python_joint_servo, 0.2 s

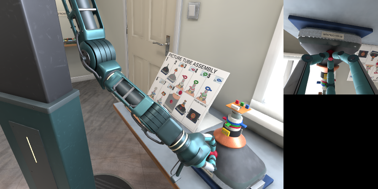R joints 111 16 54 38 -29 -150, 45 -494 108, 65 -49 -58, 74 59 33, 13, tips 0 -14 151, 12 7 151, -13 8 151. Torso joints 811. Base. Camera -409 -442 523, 83 33 -45, 37 -93 0
arm.servo_j([1.945, 0.286, 0.938, 0.666, -0.505, -2.611])
arm.gripper.move(0.013)
arm.move_thumb(0.000, -0.014, 0.151)
arm.move_index(0.012, 0.007, 0.151)
arm.move_middle(-0.013, 0.008, 0.151)
torso.move(0.811)
base.move(0.000, 0.000, 0.000)

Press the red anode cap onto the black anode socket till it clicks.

arm.servo_j([1.978, 0.257, 1.018, 0.642, -0.563, -2.596])
arm.gripper.move(0.032)
arm.move_thumb(0.000, -0.028, 0.152)
arm.move_index(0.023, 0.013, 0.152)
arm.move_middle(-0.023, 0.014, 0.152)
